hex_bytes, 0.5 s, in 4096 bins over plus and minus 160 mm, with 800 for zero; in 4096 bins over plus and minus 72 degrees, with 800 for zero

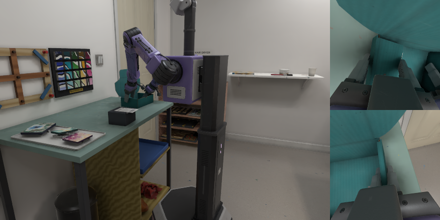R -172 354 1724, -56 77 31, 44 -4 90, 14. L -264 320 1550, -23 89 38, 44 -25 86, 68. Base. Camera 383, 0 26 97, 100 0 0

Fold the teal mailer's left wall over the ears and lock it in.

800800800800800800E537CA79587B8C38D1851776800800800
